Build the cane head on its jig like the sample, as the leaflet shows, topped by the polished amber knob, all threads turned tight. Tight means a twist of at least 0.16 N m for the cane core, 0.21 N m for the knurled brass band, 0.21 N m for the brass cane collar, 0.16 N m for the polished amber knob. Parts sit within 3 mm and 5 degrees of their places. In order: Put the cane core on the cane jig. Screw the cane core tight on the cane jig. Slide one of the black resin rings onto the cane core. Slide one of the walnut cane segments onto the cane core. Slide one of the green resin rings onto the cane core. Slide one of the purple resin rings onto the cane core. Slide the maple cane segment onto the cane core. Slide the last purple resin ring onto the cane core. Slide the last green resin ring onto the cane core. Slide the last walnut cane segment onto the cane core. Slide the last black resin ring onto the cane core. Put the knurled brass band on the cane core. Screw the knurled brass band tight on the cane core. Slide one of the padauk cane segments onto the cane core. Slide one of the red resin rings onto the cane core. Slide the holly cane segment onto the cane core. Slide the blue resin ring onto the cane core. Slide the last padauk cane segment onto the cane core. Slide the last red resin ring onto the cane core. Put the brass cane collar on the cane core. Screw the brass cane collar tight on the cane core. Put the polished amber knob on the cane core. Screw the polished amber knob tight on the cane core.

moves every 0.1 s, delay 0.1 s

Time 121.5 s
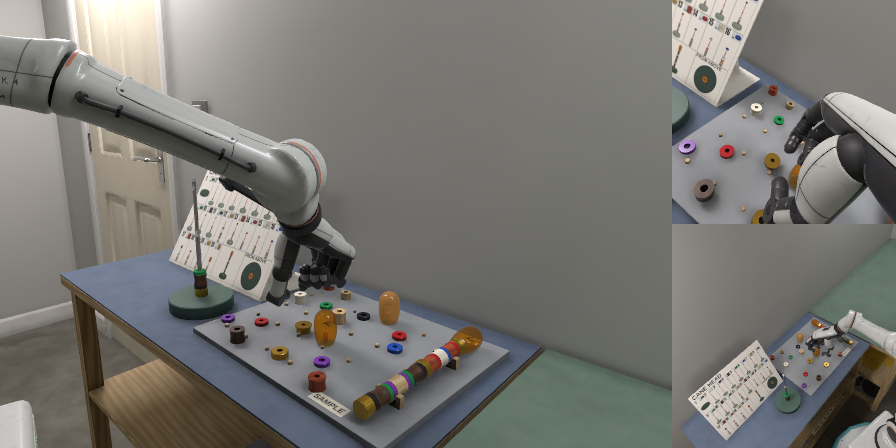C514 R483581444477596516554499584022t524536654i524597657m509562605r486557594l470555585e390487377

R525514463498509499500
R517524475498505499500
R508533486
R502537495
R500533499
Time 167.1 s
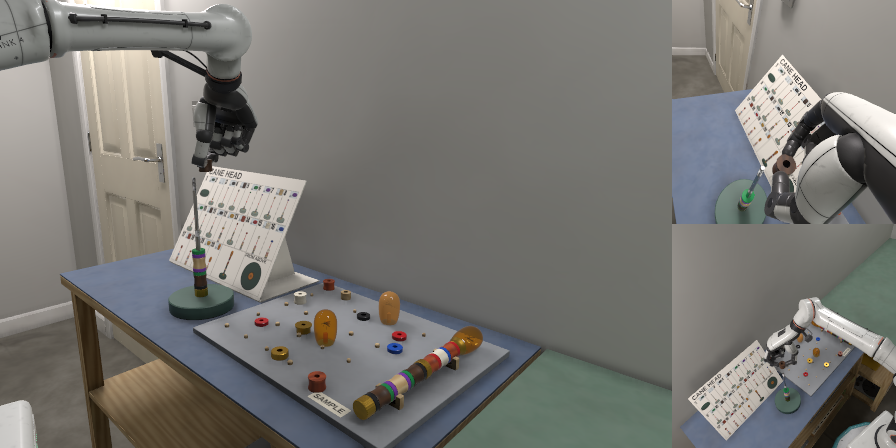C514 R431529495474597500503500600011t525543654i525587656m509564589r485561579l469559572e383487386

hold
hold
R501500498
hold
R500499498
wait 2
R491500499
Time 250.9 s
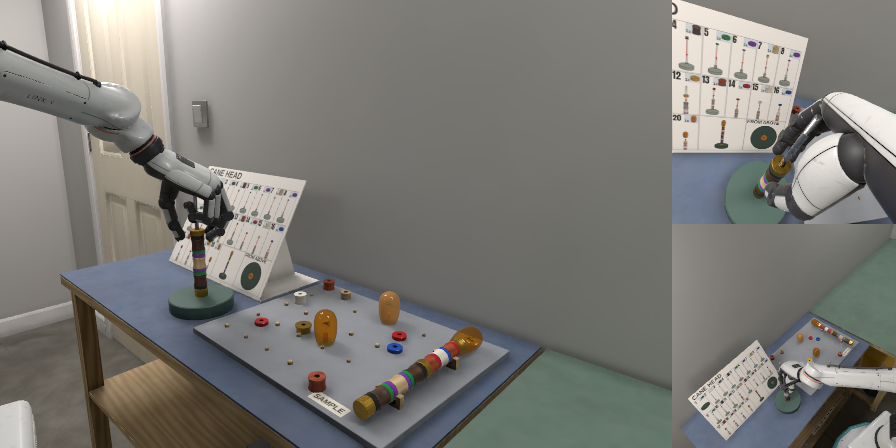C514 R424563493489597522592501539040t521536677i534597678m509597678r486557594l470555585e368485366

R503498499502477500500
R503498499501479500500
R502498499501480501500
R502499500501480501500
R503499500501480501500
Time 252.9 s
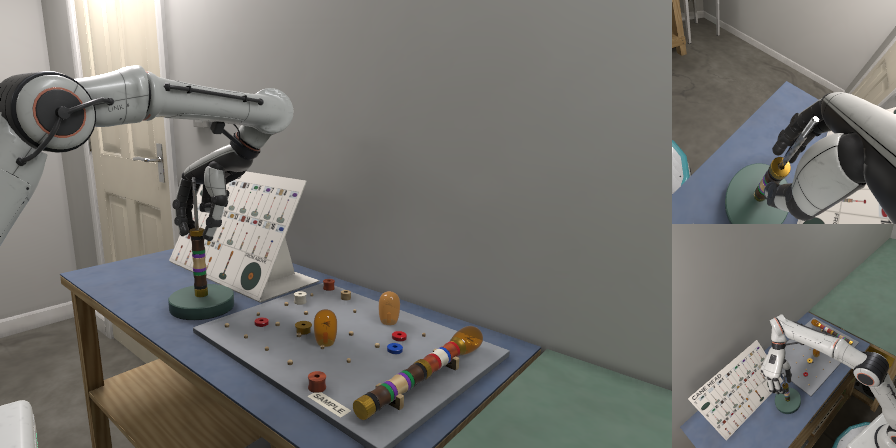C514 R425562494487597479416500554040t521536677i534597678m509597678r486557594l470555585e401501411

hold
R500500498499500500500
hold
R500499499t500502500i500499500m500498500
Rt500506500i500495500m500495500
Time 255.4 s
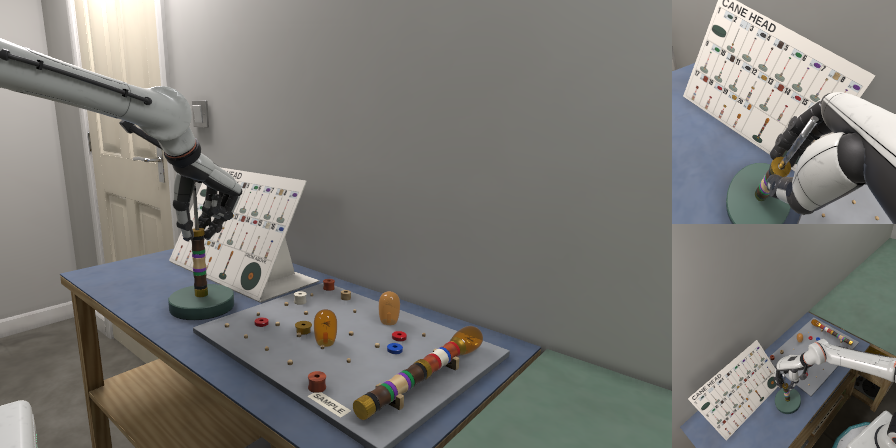C514 R425562494478596515558500581020t522546676i534587678m509588679r486559581l469559573e369485369

R498500497499520499500
R498500497499520499500
R498500497499520499500
R498500497499522499500
R498500497499525499500
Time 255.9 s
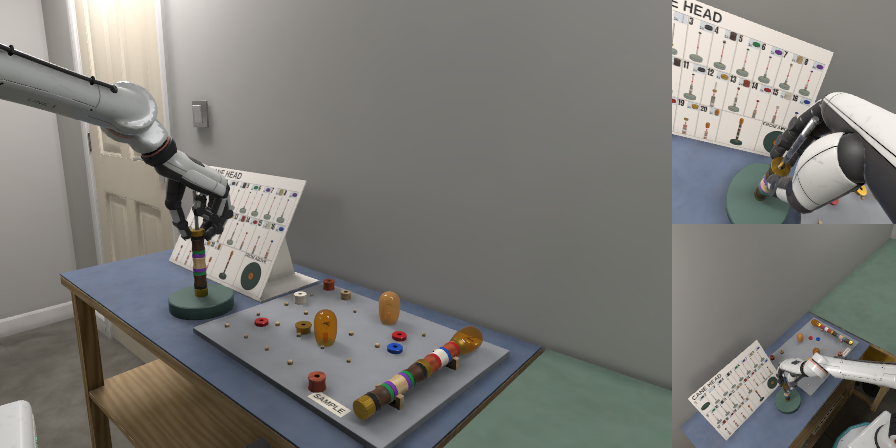C514 R424562494486596522585500553021t522546676i534588678m509589679r485560580l469559572e366485364

R498500498499528499500
R498500498499532499500
R498499498499536500500
R498499499499539500500
R498499500499539500500
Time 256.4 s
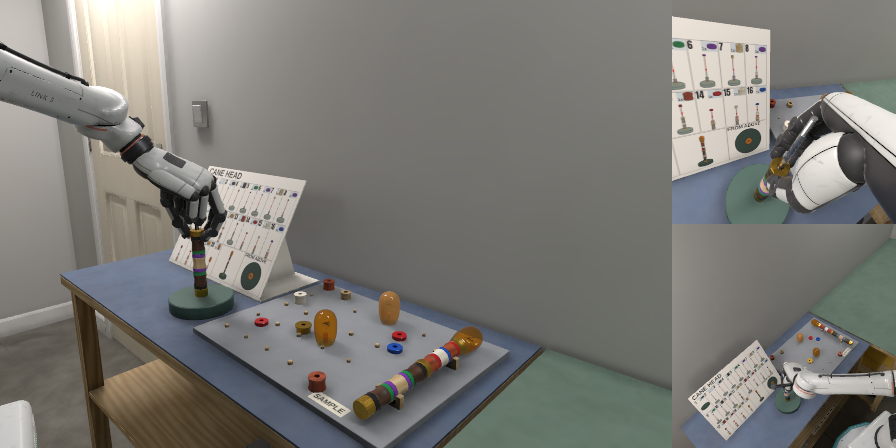C514 R424562494501596527600500495021t522545677i534587678m509588679r485560580l469559572e370485371

R498499500499539500500
R498499500498540500500
R498499501498540500500
R498499501499536500500
R499499500500528501500
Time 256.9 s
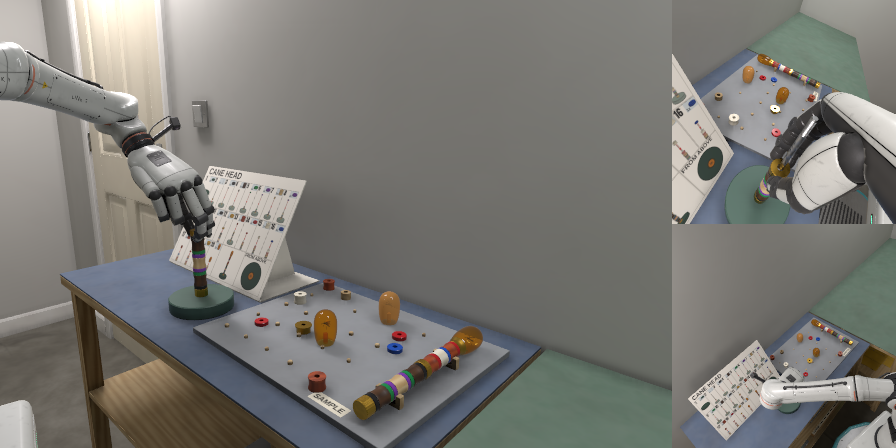C514 R424562494520596518569499427021t521545677i534586678m509587679r485560580l469559572e373489398

R499499500500519501500
R499499499499508501500t501512497i499494498m500493497r500501499
Rt501510497i499496498m500494497
R499499498500500500500t501511497i499495498m500493497
Rt501512497
Rt502514496i499494498m499492496
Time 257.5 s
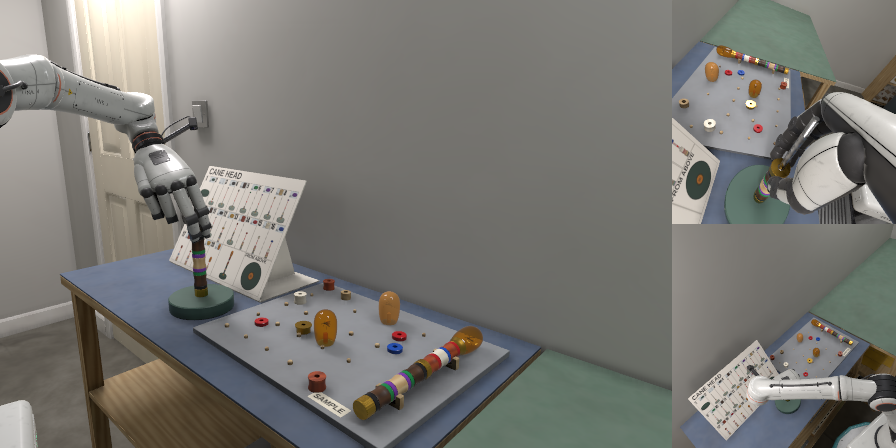C514 R424562494523597513550500413021t520545676i534586678m509588678r486561579l469559572e375494410

Rt501508498i499496499m500495498
Rt500501500i500499500m500499500
R500498498500499500500t500499500i500501500m500501500
R500499498500498500500t500498500i500502500m500502500
R500499498500497500500t500498500i500502500m500502500
R499499499500495500500t500498500i500503500m500503500
R500499498500490500500t501493500i500508500m500508500r500498503l500499502
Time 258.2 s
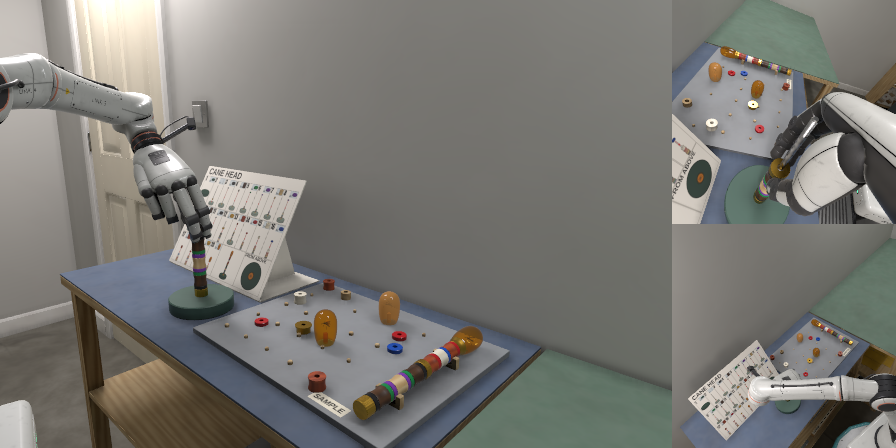C514 R424562494522597513553500415026t520542677i534589678m509590679r486561579l469559572e374494409

R501499497500483500500t501494500m500506500r500497509l501497508
R501499497500475500500t501496500r500499507l501498505
R501498496500467500500m500501499r500499504l502497505
R501498496501462501500r500500503l501498504
R502498496501460501500i499500500
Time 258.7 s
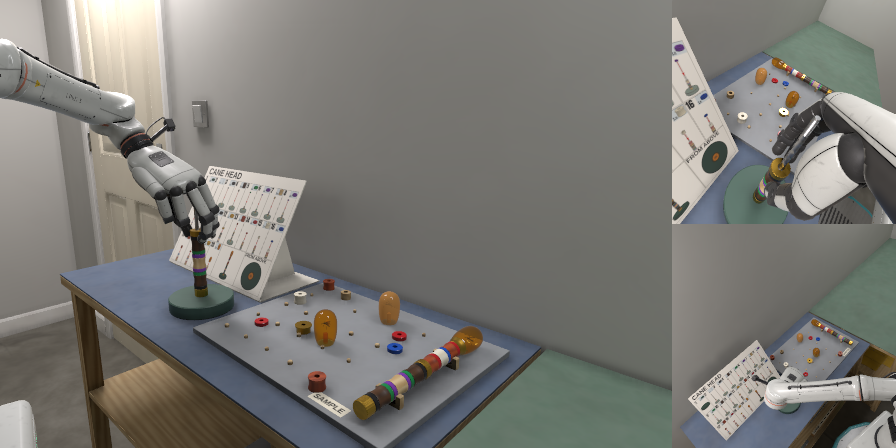C514 R424562494514597521585499447039t521536677i534596678m509597678r486558587l470556579e372488395

R502499497501461500500r500500503
R502499497501461500500r500500503l500500502
R502499497501461500500r500500503
R502499497501464501500r500500503l500501502
R502498498501468501500r500499502
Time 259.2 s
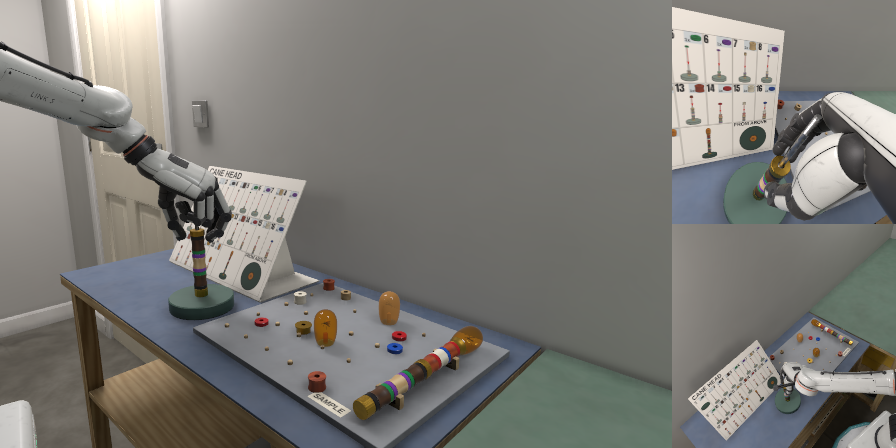C514 R424563493494597524598501520040t521536677i533596678m509597678r486558592l469554583e369485370

R503498499502472500500
R503498499502476500500
R503498499501478500500
R502498499501480500500
R502499499501481500500
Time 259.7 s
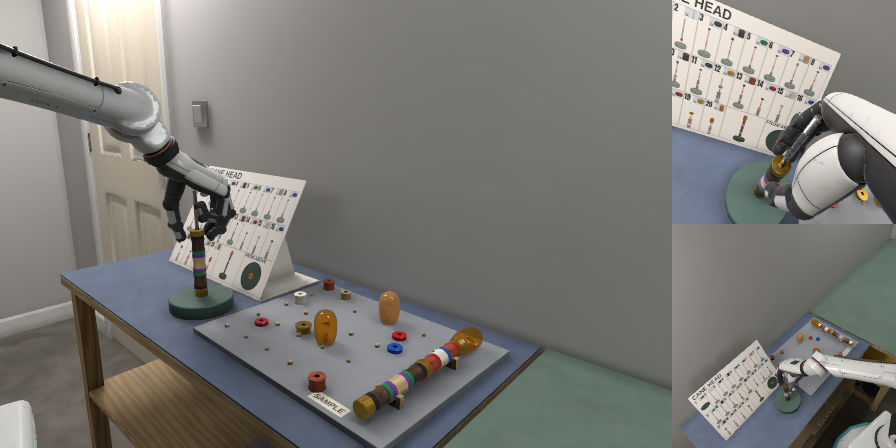C514 R424562493483597518577501564040t521536677i533596678m509597678r486557594l469555584e367485365

R502499500501481501500
R502499500501480501500
R502499500501479501500
R502499500501476501500
R502499501501474501500
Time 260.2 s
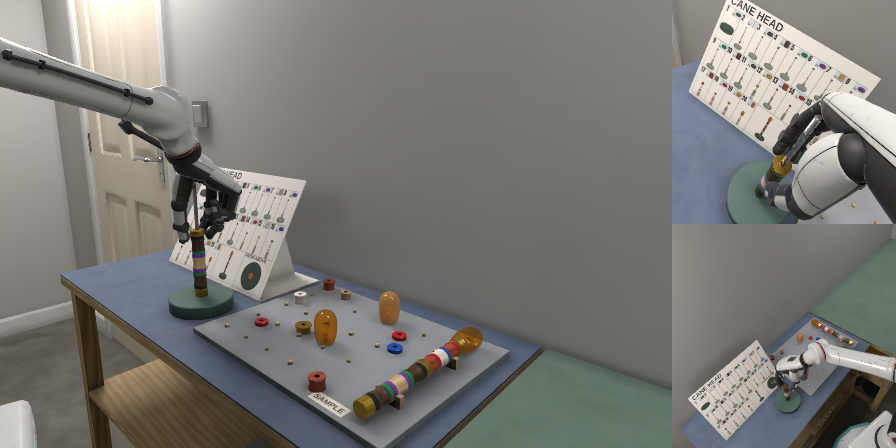C514 R424562493478597510546501589040t521536677i533596678m509597678r486557594l469555584e369485370

R502499501501473501500
R502499501501470502500
R501499502501466502500
R502499502500462502500
R501499502500460502500
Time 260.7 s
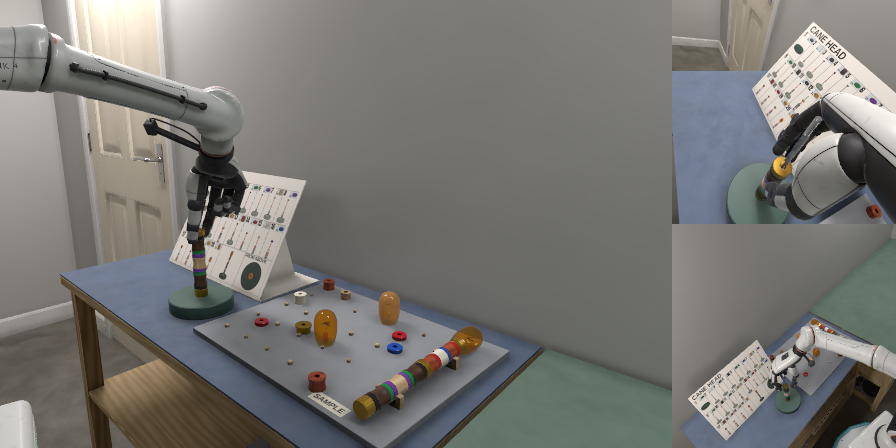C514 R425562494476597497489500599040t521536677i533596678m509597678r486557594l469555584e381486383

R501500502500459502500
R500500502499460502500
R499499502499461502500
R499499502499462502500
R498499502498467501500
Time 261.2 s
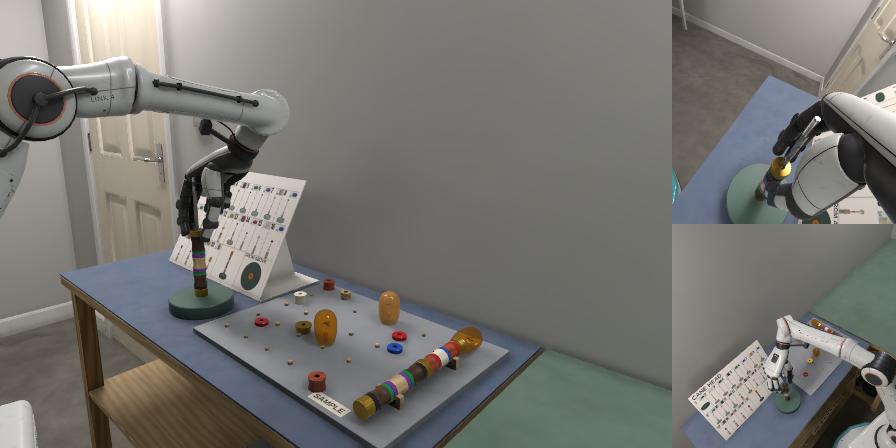C514 R425562494484597481423500564040t521536677i533596678m509597678r486557594l469555584e398497406

R498500501498474501500
R499500500498482501500
hold
R499499499499498501500
hold
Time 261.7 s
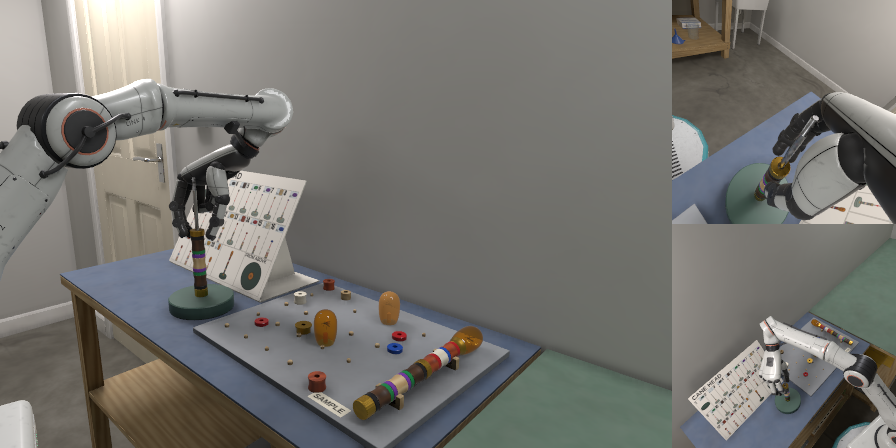C514 R425562495492597476406501534040t521536677i533596678m509597678r486557594l469555584e404507419

hold
R500500499t500505500i500496500m500497500
Rt500506500i500495500m500495500
Ri500494500
R500498499500501500500t500505500i500494500m500495500
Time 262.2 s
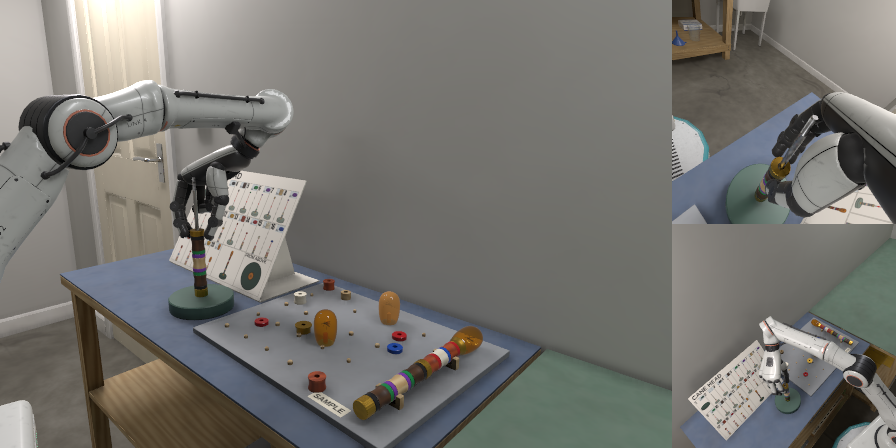C514 R425563495492597476406500533031t521541677i533592678m509594678r486557594l469555584e404508419

Rt500504500i500494500m500495500
Rt500504500i500494500
Rt500500499i500499499m500495500
R500499498500501500500t500505498i500496498m500498499
Rt502517495i499490497m499493497r500501497l501501497
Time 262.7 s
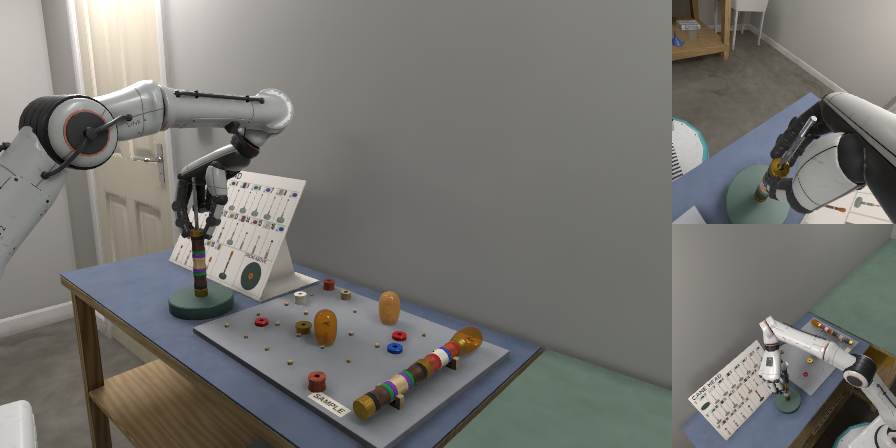C514 R425562495491597475406500534024t521543677i534588678m509588678r486557594l469555584e404508419

Rt503528491i498485496m499489495r500500496l501501496
Rt503523493i498487496m499490496r500500496
R500499498500501500500t502521494m500491496r500500496l501501496
R500499498500505500500t502520494r500500496
R500499498500510500500r500501496l501501497
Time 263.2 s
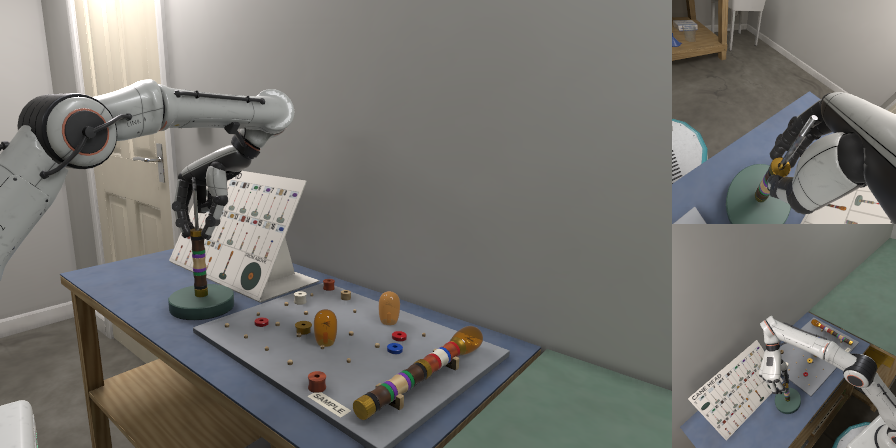C514 R425562495490596475407500537020t521546676i534586678m509587677r486557588l470557579e404508419

R500499498500512500500t504524492i497487496m499490496r500501496l500501497
R500499498500512500500t505527491i497486495m499488495r500501496l500501497
R500499498501511500500t506529490i497485495m499486494r499501496l500501497
R501499498501512499500t507529490r499501496l500501497
R500499498501512499500
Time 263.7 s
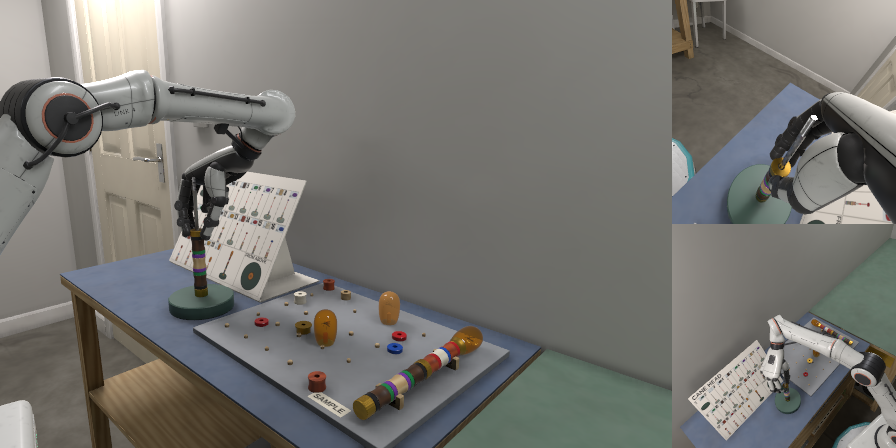C514 R425562494485596477417500556019t519547676i535586678m509588677r486558582l470559574e402503413

R500499498501512500500i496484495r500502498l500501498
R500499498501512500500
R500500498501512499500
R500500497501512499500
R500500497500511500500
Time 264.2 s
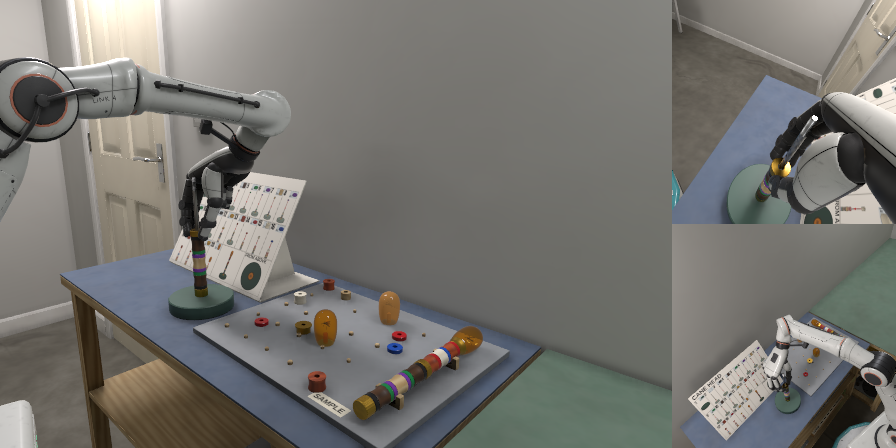C514 R425562494481596482432500573019t519546676i534586678m509588677r486560580l469560572e399498406

R500500498500511500500
R500500498501512499500t509529490i497484494r499501499
R500500497501512499500
R500500497500512499500
R500500498500512499500
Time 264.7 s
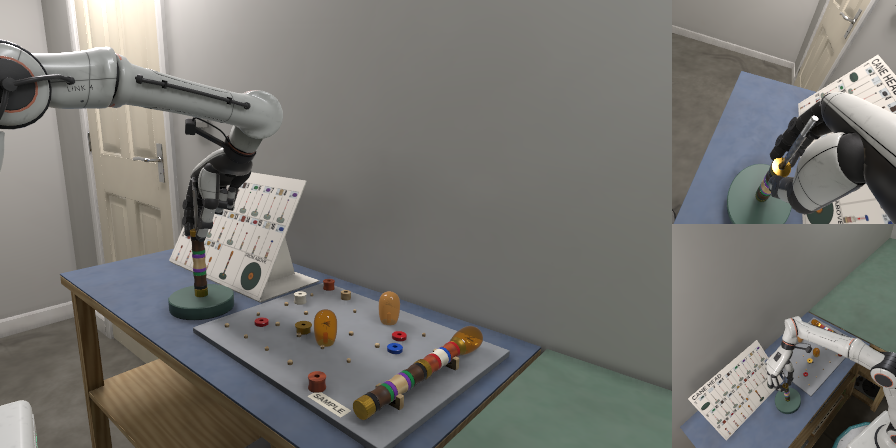C514 R425562494477596486449500586019t519547676i534586678m509588677r485561579l469560572e394493399

R500500497501512499500
R500500497501512500500
R499500497500512500500
R499500497500512499500
R499500497500512499500
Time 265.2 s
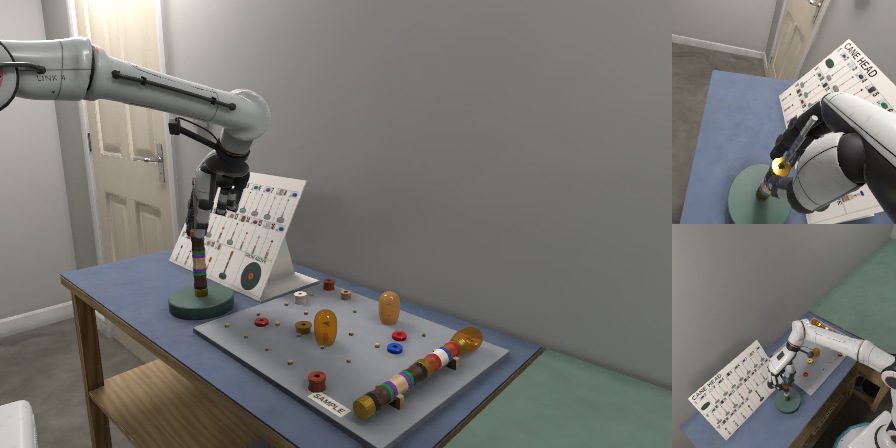C514 R425562494475596492470500595019t519547676i534586678m509588677r485561579l469560572e389490393

R499500497500512499500
R499500497500512499500
R499501497500512499500
R499501498500510500500t510529490
R499500498500507500500
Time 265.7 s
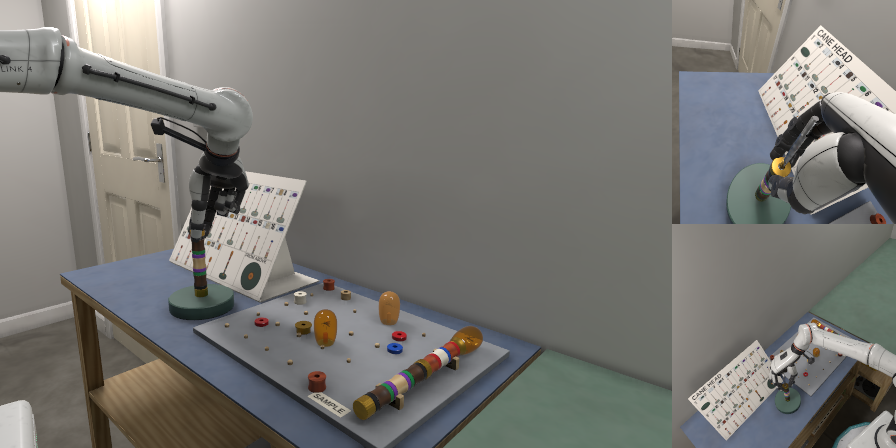C514 R425562494474596497492500600019t519547676i534586678m509588677r485561579l469560572e383487386

hold
hold
R499501498500505499500
R499501497500509499500
R499501497500511500500
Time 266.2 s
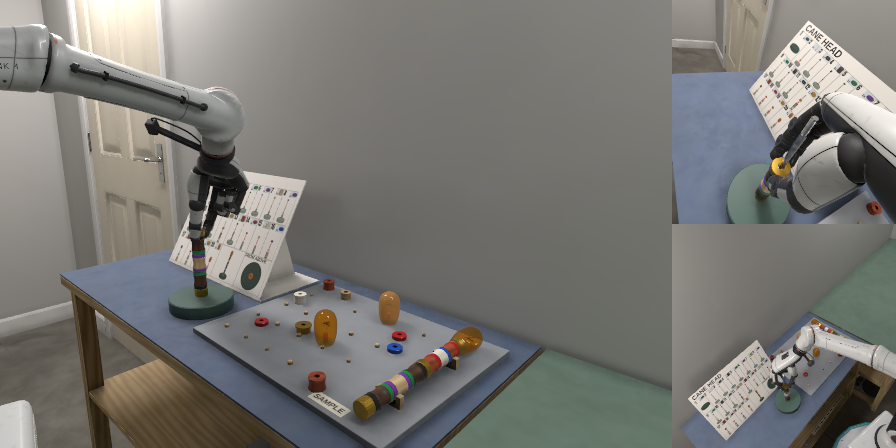C514 R425562494474597500501500600019t520547676i534586678m509588677r485561579l469560572e381486383

R499501497500512500500
R498501497499511499500
R498501498499511499500
R498501498500512500500
R499501497500512500500
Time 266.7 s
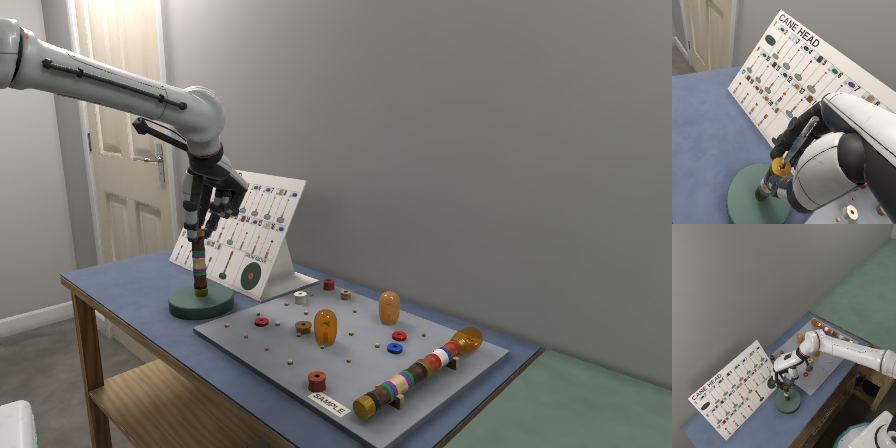C514 R425562494474597505522500598019t520547676i534586678m509588677r485561579l469560572e375485378

R499501498499512499500
R499501498499512499500t512528490i496483494
R499501498500512499500
R499501498500511500500
R499501498500507500500t514529490m499484493
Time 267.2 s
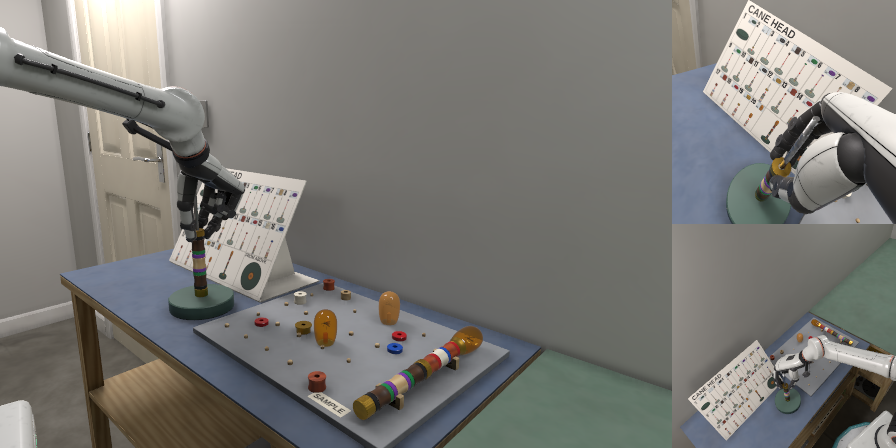C514 R424562494476597511542500591019t518547676i534586678m509589678r485561579l469560572e371485372

hold
hold
R500501498499501500500
hold
hold
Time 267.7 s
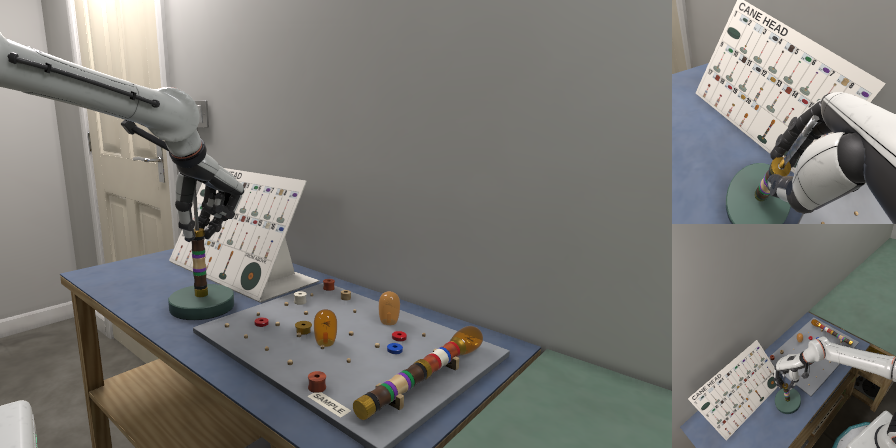C514 R425562494477597512546500589019t521547676i534587678m509588677r485561579l469560572e370485371

R499501498500501500500
R499501498499505500500
R498501498499510500500
R498501498499512500500
R498501498499512499500
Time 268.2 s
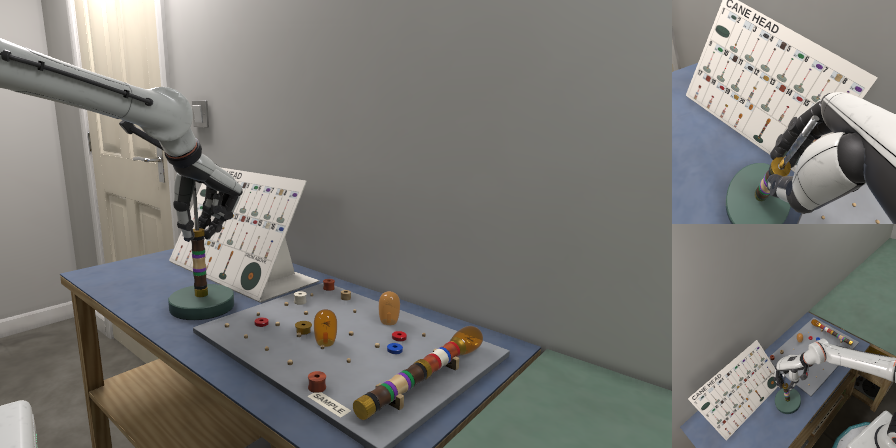C514 R425562494478596514554500584019t521547676i533587678m509588677r485561579l469560572e369485369

R499501498499511499500
R499501498500511500500
R499501498500507500500
hold
hold
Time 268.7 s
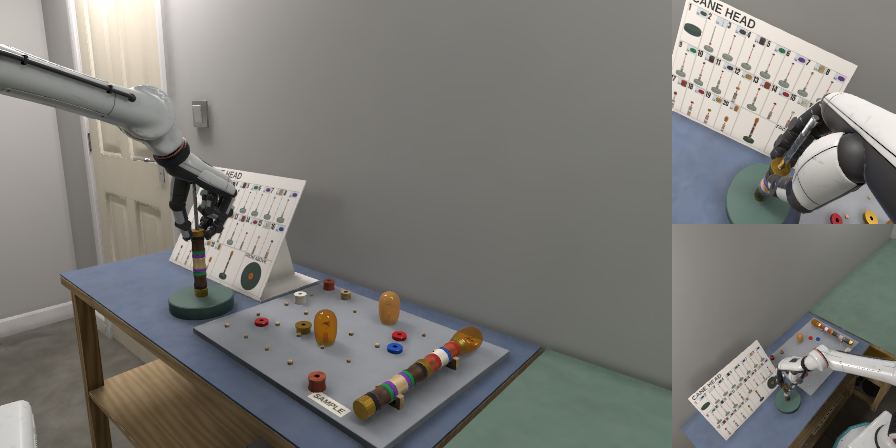C514 R424562494481596518567499574019t521547676i533587678m509588677r485561579l469560572e367485366

R499501498499506500500
R499501498499510500500
R499501498499512500500
R499501498499512500500
R499501498499512500500
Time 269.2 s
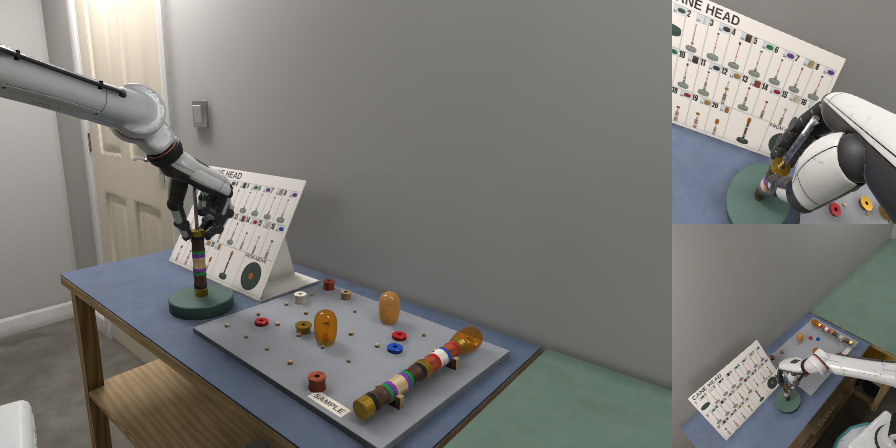C514 R424562494483596520577500564019t521547676i533587678m509588677r485561579l469560572e366485365

R499501498499511500500
R500501498499508500500
R500501498
hold
hold
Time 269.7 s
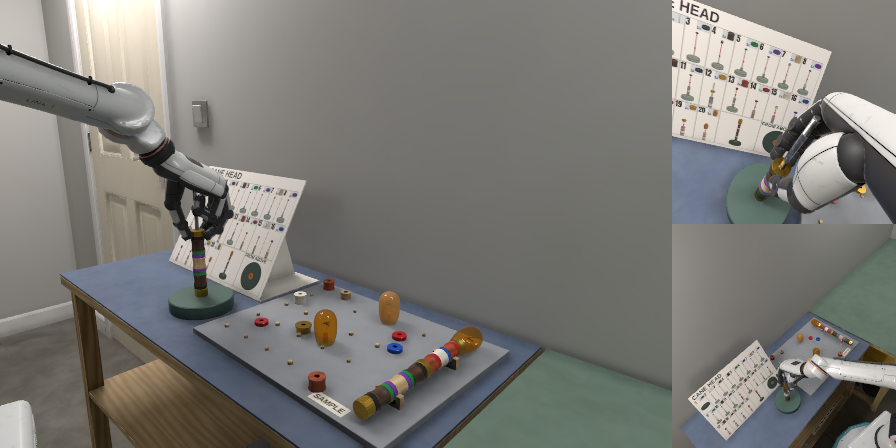C514 R424562494486597522584500555019t519547676i534586678m509589677r485561579l469560572e367485364

Rt507515496i498491497m500492497
Rt500501500i500499500m500499500
Rt500499500i500501500m500501500
Rt501498500i500502500m500501500
Rt501498500i499502500m500501500
Rt501498500i499502500m500502500
Rt501491500i499509499m500508500r500498505l501498504
Rt502486501i499516499m500514500l500498504
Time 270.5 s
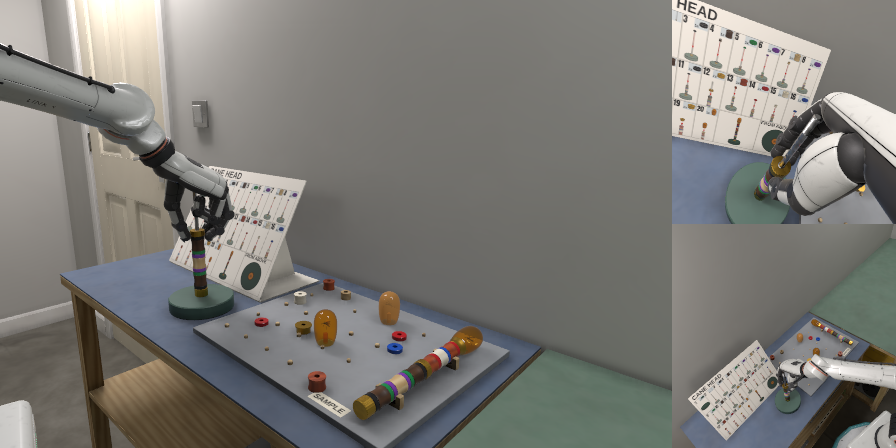C514 R424563494486597522584500554026t519544676i534591679m509592678r485561579l469560572e367485364

Rt502482500i500519499m500517500r501496506l501497508
Ri500512500m500511500r500499507l500499505
Rl500500505
Rr500500506l500500502
Ri500499500r500500503l501500502
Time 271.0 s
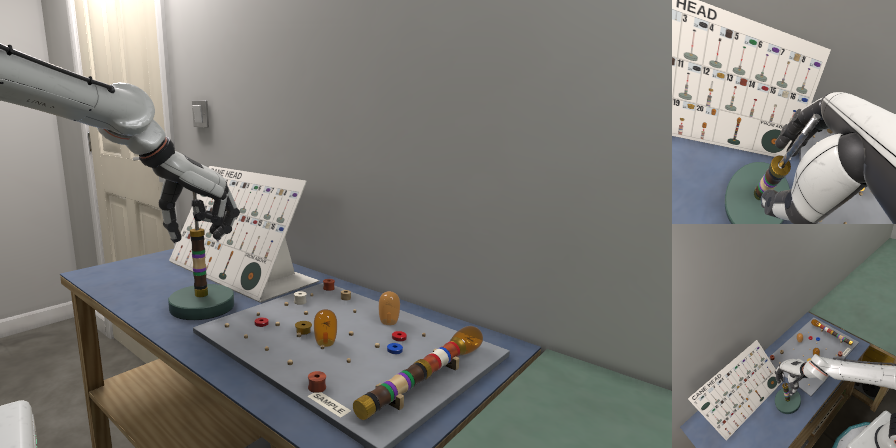C514 R424563493486597521584500554064t521525676i533610678m509610678r486557589l469557580e367485364

Rr500500503l501500502
Rr500500502l501500502
hold
Rl501499501
R500500499
R502499495l500499501
R507498487
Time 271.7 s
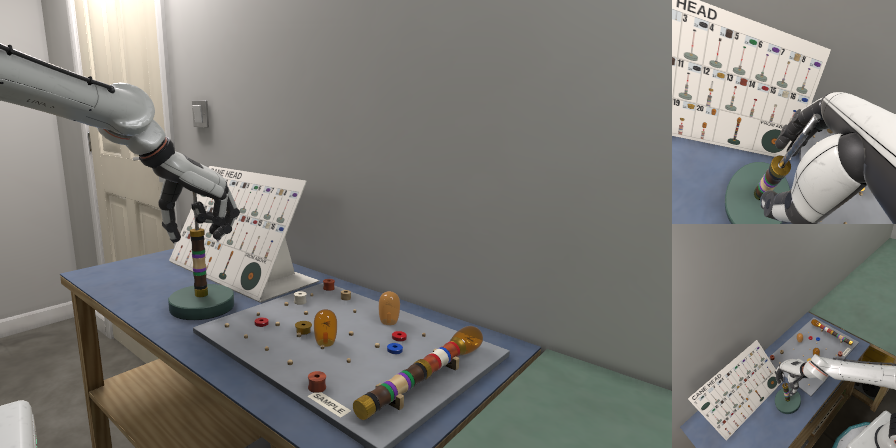C514 R424563493486597521584500554064t521524676i533609678m509610678r486557594l470556584e367485364

R511496482
R511496481
R508497485
R504499492
hold
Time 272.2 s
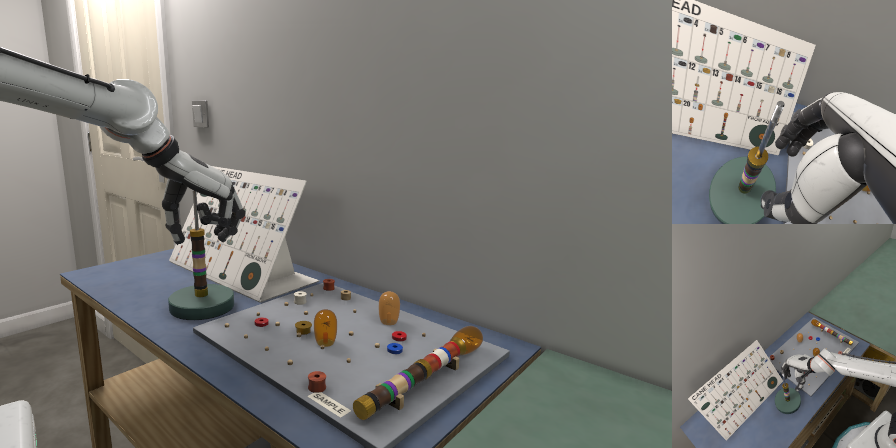C514 R429561485486597522584500554064t521524676i533609678m509610678r486557594l469556585e364486360

hold
hold
Rt500499501i500502501m500498500
Rt500490502i498512502m499487495
Rt500477502i494521502m498464471
Rt501471500i493531499m499455443
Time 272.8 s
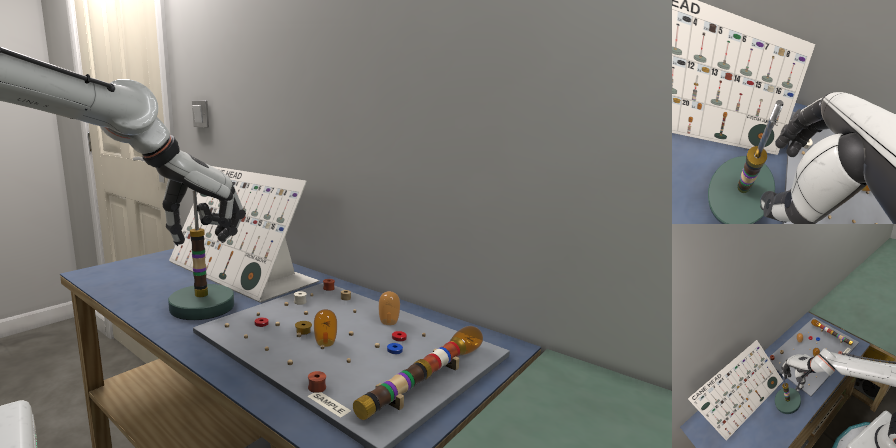C514 R429561485486597521584500554067t521521677i533613679m509606677r486557594l469556585e364486360

Rt501472497i492526496m501471444
Rt500481497i493517496m502488463
Rm501499483
Rm500499491
hold
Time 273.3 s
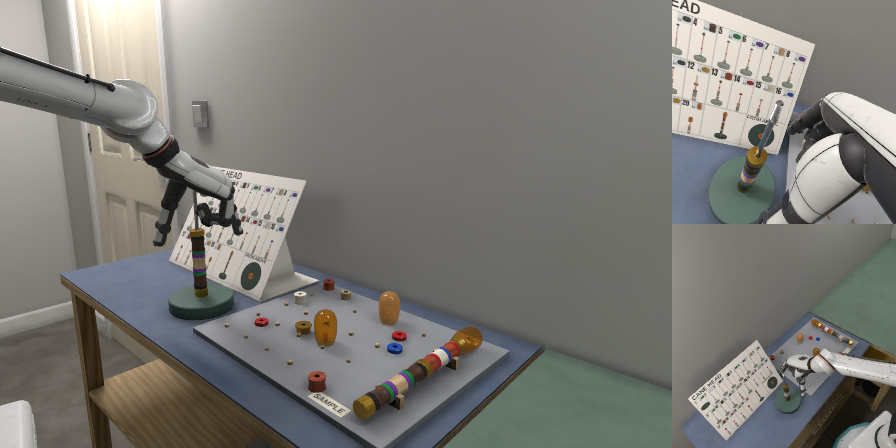C514 R429561485486597521584500554099t521485675i522649676m509562611r486557594l469556585e364486360

R503499493500499500500t500511502i500495502
R508499482500497500500t500517502i500490502
R515500473500495500500t500516501i500489502
R521502470500494500500t500510500i500490500
R525504476500494500500t500510500i500489500
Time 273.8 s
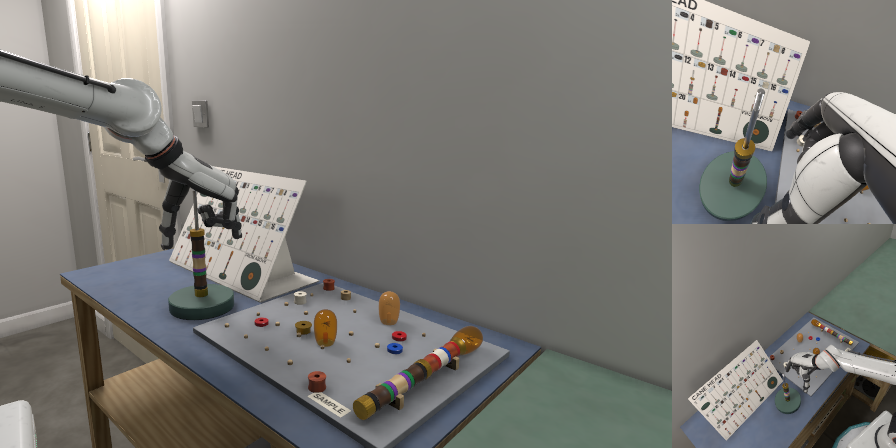C514 R433561479485597521582500557079t521500677i521638678m508562606r486557594l469556585e361486357

R528507486500494501500t500512500i500490500
R533511500500492501500t500512500i500489500
R539514515500489500500t500510500i500490500
R543517526500486499500t500508498i500490499
R543517532500485499500t500508493i500489495
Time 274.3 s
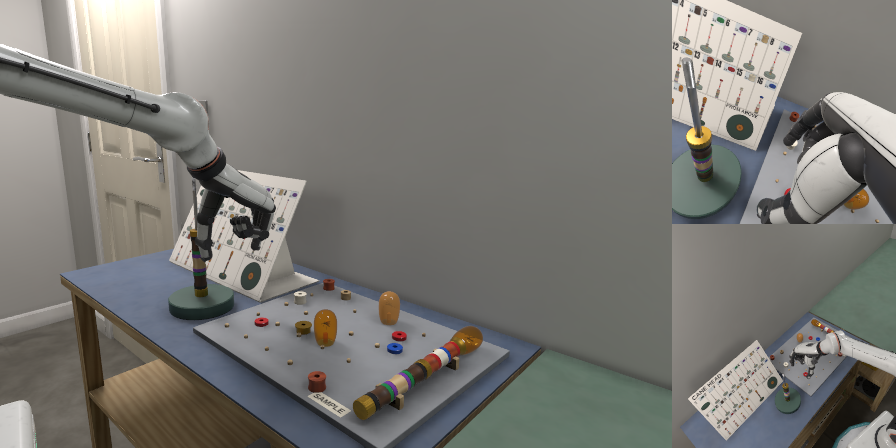C514 R450566476481596518572501570055t521515677i521622678m508562606r486557594l469556585e367485369

R541517535501485499500t500509487i500488489
R541517536501486500500t500507486i501487481
R538516534501487500500t500503492i502489483
R537515533502487499500t502506490i501497491
R536515532502488499500t502508493i501497497
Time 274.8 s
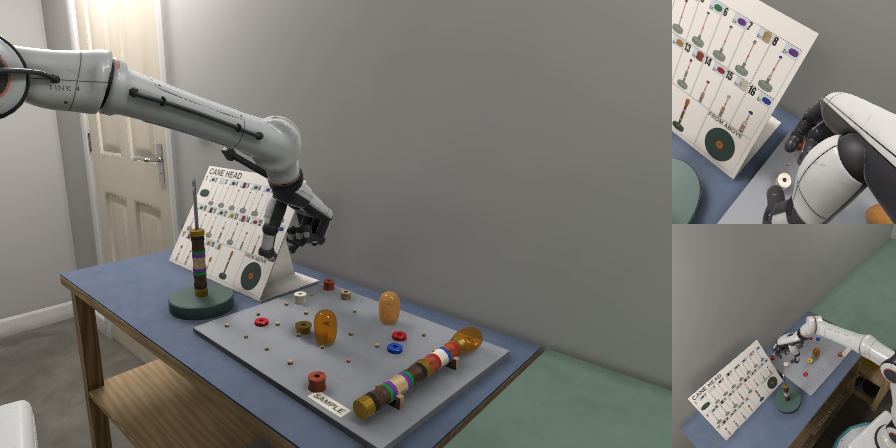C514 R472576495476597510548503587032t522528662i523601659m508562606r486557594l469556585e397492393

R534516531502491499500t501509493i498505509m500500499l501500500
R533516530502492499500t501511496i499498508m500500496r500501497l501500498
R528521525502494499500t500500499i500497497m501500500r500501500l501500500
R523529520501496499500i501498492m500500501r500500501
R514532513501498500500l500500501
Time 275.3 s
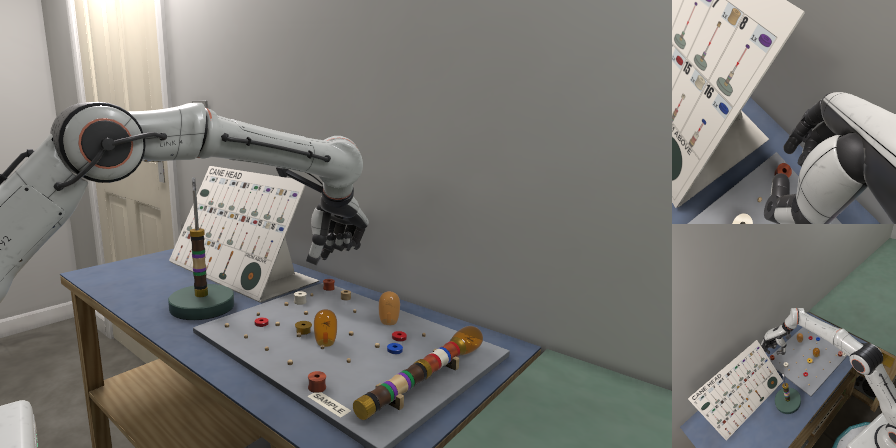C514 R491586512475597507531501595019t524540653i523599663m509562603r486558592l470556583e420513410

R506529507i500499499
R501518502i500498500
R499506500
Ri500499500
R499499499
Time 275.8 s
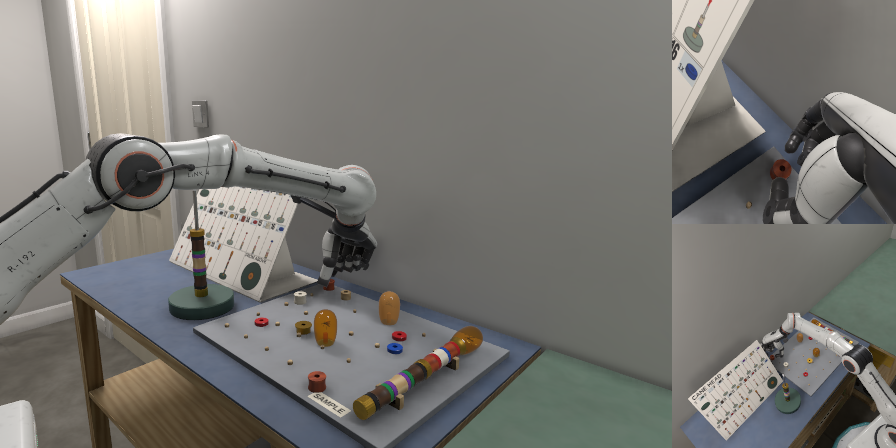C514 R495599515474596507529501596024t523535654i524598657m509562605r486557594l470556585e426521415

hold
hold
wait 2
R499498500
hold
hold
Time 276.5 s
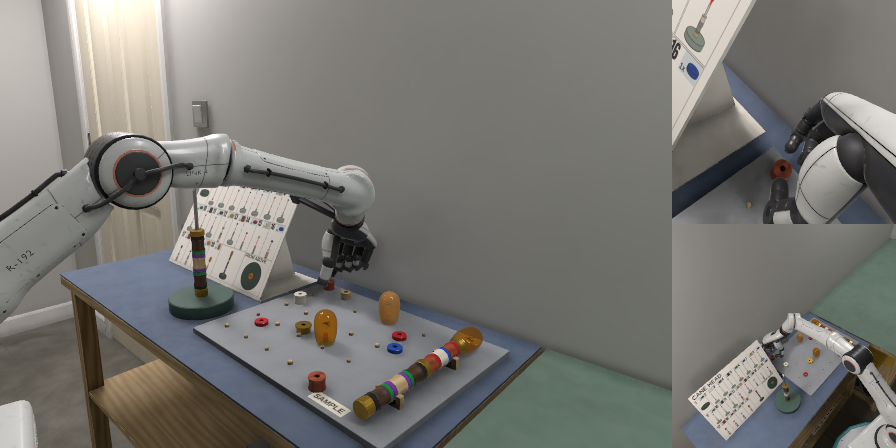C514 R495598516475597507529501596023t523535654i524598657m509562605r486557594l470556585e426521415

R499500499t500501501i500499500
R500504498t501505501i501495500
R500508498
R501509498t501504500i501495500
R500508498t500502500i500495500
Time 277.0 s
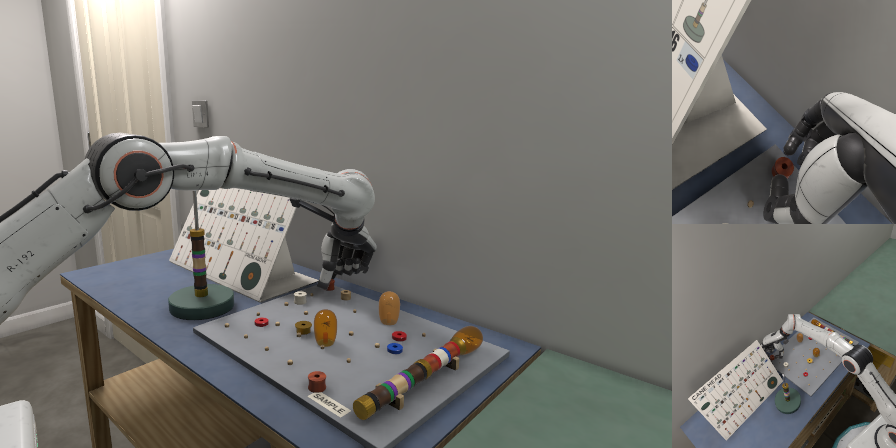C514 R495601515475596507529501596017t524539655i525594657m509562605r486557594l470556585e426521415

Rt500502500i500495500
Rt500502500i500495500
R500499500t500503500i500494500
Rt500499499i500499499
Rt500501499i500498498m500500499r500500499l500500499
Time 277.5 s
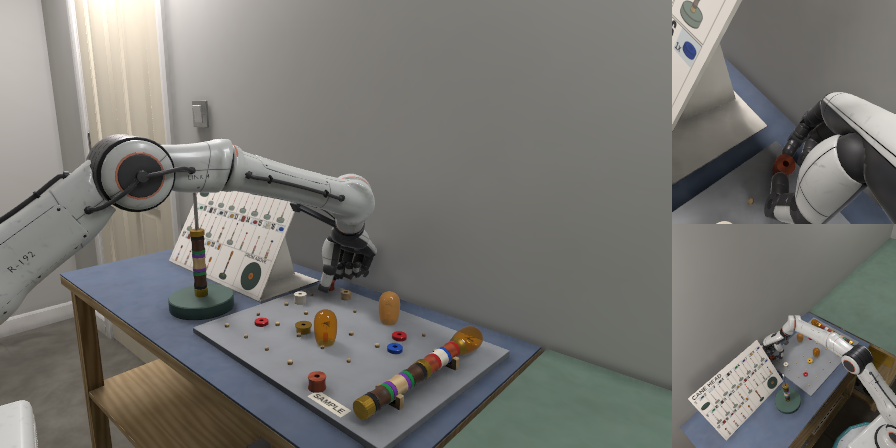C514 R495603515475597507529501596012t524542655i525588658m509562605r486557594l470556585e426521415

Rt501504498i501496497m500500496r500500496l500501497
R499498499t501506498i501494498m500500495l501501496
R499493499i501495498m500500495r500500496l501501496
R499487498t500506498i501494498m500500495r500500496l501501496
R495479496m500500496r500500496
